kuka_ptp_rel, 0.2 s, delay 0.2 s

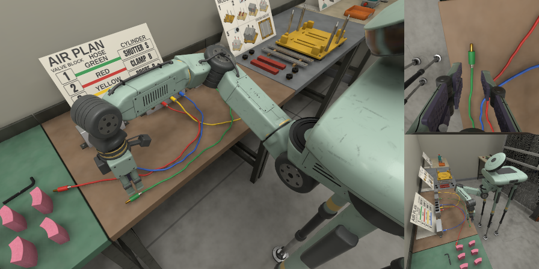R joints 7 111 -77 104 113 -97 17, 529 347 88, 1 0 -100, 99 -10 1, 30. Torso joints 585. Base. Camera 167 397 608, 51 -44 -74, -68 -74 -2

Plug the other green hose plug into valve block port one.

PTP_REL {A1 -0.06, A2 -0.18, A3 -0.19, A4 0.16, A5 -0.22, A6 0.15, A7 0.12}
